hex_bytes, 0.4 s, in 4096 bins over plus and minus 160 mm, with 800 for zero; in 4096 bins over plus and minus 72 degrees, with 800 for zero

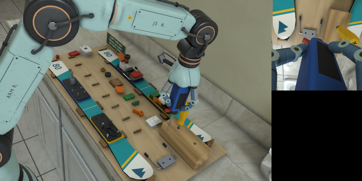R 196 492 585, 2 100 2, 96 -3 27, 39, tips 0 -24 145, 26 15 146, -25 15 146. Base. Camera 750, 8 62 78, 99 -13 0

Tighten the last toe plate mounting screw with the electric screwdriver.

9FC3518147F87FB6E1D4A8007F28107FE8047F3800800800800800800
